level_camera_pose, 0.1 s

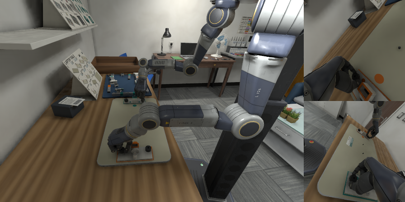R -34 467 807, 1 100 0, -11 0 -99, 10, tips 14 28 124, 15 63 125, 6 44 64, -10 41 57, -21 40 52. L -98 467 390, 1 100 0, 97 -1 -25, 8, tips 15 -30 124, 15 -64 125, 6 -43 65, -10 -41 58, -21 -40 52. Base. Camera 1298, 3 51 86, 100 -5 0
R492617452501600500489500401010t500500500i500500500m500500500r500500500l500500500 L475617347501600500597499475008t500500500i500500500m500500500r500500500l500500500 B500500500

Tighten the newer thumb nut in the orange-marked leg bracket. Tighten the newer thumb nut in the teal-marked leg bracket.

R492617452501600500449500414000t503507498i501494498m500501499l500501500 L475617347501600500580499439000t500487496i502513496m500499498r500500499l500499499
